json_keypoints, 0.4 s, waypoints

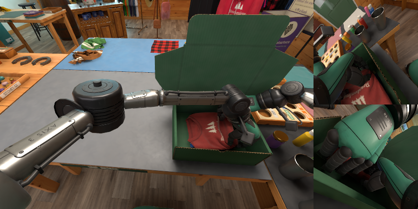R 501 -247 55, 22 12 -97, 1 99 12, 14, tips 15 31 124, 21 61 126, 3 61 126, -14 65 123, -29 64 111. L 385 -247 57, 0 12 -99, 3 99 12, 15, tips 15 -34 123, 21 -63 125, 4 -65 125, -13 -65 122, -29 -65 110. Base. Head 6 40. Camera 134 8 506, 68 7 -73, 10 -100 -1
{"right": {"points": [474.7, -261.1, 171.4, 501.3, -264.1, 53.1, 501.5, -229.9, 57.3], "thumb": [15.2, 31.1, 124.1], "index": [21.3, 60.6, 126.4], "middle": [2.8, 60.7, 126.0], "ring": [-13.7, 65.0, 123.4], "little": [-29.3, 63.8, 110.6]}, "left": {"points": [384.3, -261.5, 176.1, 385.0, -229.9, 59.1, 384.1, -264.5, 54.9], "thumb": [15.2, -34.1, 123.4], "index": [21.0, -63.1, 124.9], "middle": [4.4, -65.0, 125.0], "ring": [-12.6, -64.7, 122.3], "little": [-28.6, -64.6, 109.7]}, "base": [0.0, 0.0, 0.000], "head": [0.097, 0.701]}

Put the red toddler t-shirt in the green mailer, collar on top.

{"right": {"points": [474.9, -257.3, 174.8, 502.0, -278.7, 56.6, 502.3, -223.5, 59.6], "thumb": [15.1, 20.8, 124.2], "index": [20.9, 71.6, 125.2], "middle": [3.7, 72.4, 125.0], "ring": [-12.7, 71.5, 121.3], "little": [-27.6, 73.7, 109.1]}, "left": {"points": [384.7, -257.5, 179.9, 385.8, -223.9, 61.5, 384.3, -278.6, 58.6], "thumb": [15.1, -22.0, 124.2], "index": [20.8, -71.4, 125.1], "middle": [4.3, -72.6, 125.2], "ring": [-12.6, -71.3, 121.3], "little": [-27.6, -73.5, 109.2]}}
